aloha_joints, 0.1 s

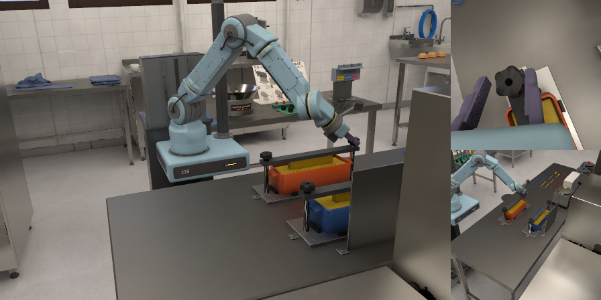R joints -27 40 7 98 75 34 53, 547 424 138, 17 74 -65, 98 -22 0, 47. Torso joints 532. Base. Camera 1532 -317 533, -90 29 -33, 32 95 -4
[-0.474, 0.702, 0.117, 1.715, 1.305, 0.598, 0.918, 0.66, 0.532, 0.000, 0.000, 0.000]

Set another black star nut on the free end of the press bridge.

[-0.490, 0.713, 0.086, 1.682, 1.210, 0.653, 0.960, 0.66, 0.532, 0.000, 0.000, 0.000]
